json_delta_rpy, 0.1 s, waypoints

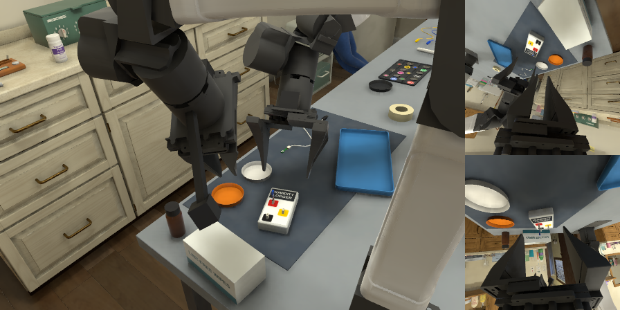R 309 114 61, -19 64 -74, -95 -32 -4, 74. L 306 274 167, 12 -53 -84, 87 46 -17, 18. Camera 48 558 464, 53 -62 -58, -79 -60 -9

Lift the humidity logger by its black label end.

{"right": {"position": {"x": -8.9, "y": 12.5, "z": -29.0}, "rotation": {"roll": 1.7, "pitch": 1.9, "yaw": -0.9}, "grip": 0.92}, "left": {"position": {"x": 0.2, "y": 0.0, "z": -0.2}, "rotation": {"roll": 0.2, "pitch": 0.2, "yaw": 0.5}}}
